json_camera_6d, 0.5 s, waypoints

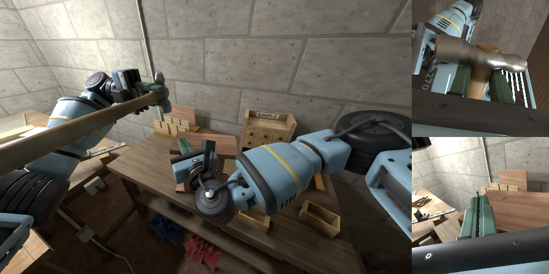R -71 19 422, -44 -53 72, 90 -25 36, 1. L -115 -102 341, 91 21 -35, -3 -83 -56, 25. Base. Head -4 35. Camera 1329, 0 -82 -57
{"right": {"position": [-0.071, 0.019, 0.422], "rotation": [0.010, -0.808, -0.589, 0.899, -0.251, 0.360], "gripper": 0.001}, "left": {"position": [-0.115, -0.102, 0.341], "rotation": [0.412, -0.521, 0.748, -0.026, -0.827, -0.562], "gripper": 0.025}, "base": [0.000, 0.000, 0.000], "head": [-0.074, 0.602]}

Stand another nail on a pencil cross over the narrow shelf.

{"right": {"position": [-0.066, 0.022, 0.428], "rotation": [-0.011, -0.846, -0.533, 0.899, -0.242, 0.366], "gripper": 0.000}, "left": {"position": [-0.115, -0.103, 0.341], "rotation": [0.411, -0.519, 0.749, -0.026, -0.828, -0.560], "gripper": 0.000}, "base": [0.000, 0.000, 0.000], "head": [-0.071, 0.602]}
